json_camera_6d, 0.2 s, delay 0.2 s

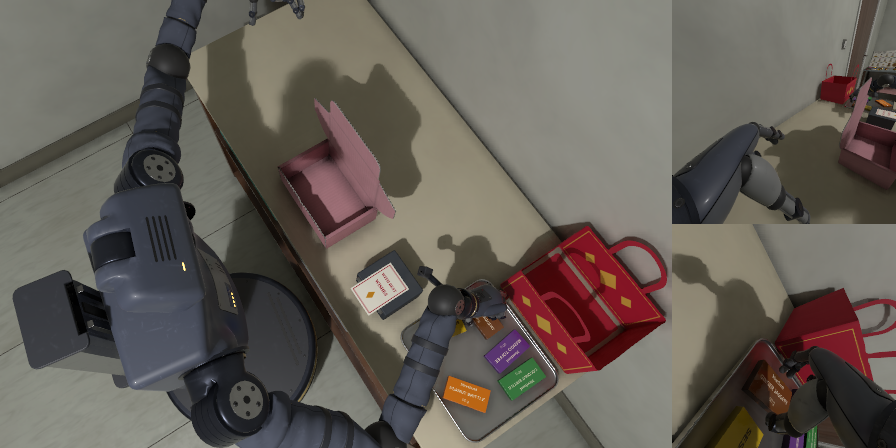R 351 213 1235, 24 60 76, 83 -53 16, 59, tips 15 10 124, 24 84 126, 7 84 126, -10 40 66, -21 39 59. L -144 -498 1248, 17 80 58, -98 9 15, 96, tips 15 12 123, 23 -106 124, 6 -106 125, -10 -40 66, -21 -39 59. Base. Camera 2054, 0 -32 -95
{"right": {"position": [0.351, 0.213, 1.235], "rotation": [-0.499, -0.596, 0.629, 0.833, -0.530, 0.159], "gripper": 0.059, "thumb": [0.015, 0.010, 0.124], "index": [0.024, 0.084, 0.126], "middle": [0.007, 0.084, 0.126], "ring": [-0.010, 0.040, 0.066], "little": [-0.021, 0.039, 0.059]}, "left": {"position": [-0.144, -0.498, 1.248], "rotation": [-0.068, 0.599, -0.798, -0.984, 0.093, 0.153], "gripper": 0.096, "thumb": [0.015, 0.012, 0.123], "index": [0.023, -0.106, 0.124], "middle": [0.006, -0.106, 0.125], "ring": [-0.010, -0.040, 0.066], "little": [-0.021, -0.039, 0.059]}, "base": [0.000, 0.000, 0.000]}

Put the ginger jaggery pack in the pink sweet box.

{"right": {"position": [0.351, 0.218, 1.250], "rotation": [-0.498, -0.596, 0.629, 0.833, -0.530, 0.157], "gripper": 0.045, "thumb": [0.015, 0.017, 0.124], "index": [0.024, 0.077, 0.126], "middle": [0.007, 0.077, 0.126], "ring": [-0.010, 0.040, 0.066], "little": [-0.021, 0.039, 0.059]}, "left": {"position": [-0.144, -0.498, 1.248], "rotation": [-0.068, 0.599, -0.798, -0.984, 0.093, 0.153], "gripper": 0.096, "thumb": [0.015, 0.012, 0.123], "index": [0.023, -0.106, 0.124], "middle": [0.006, -0.106, 0.125], "ring": [-0.010, -0.040, 0.066], "little": [-0.021, -0.039, 0.059]}, "base": [0.000, 0.000, -0.001]}
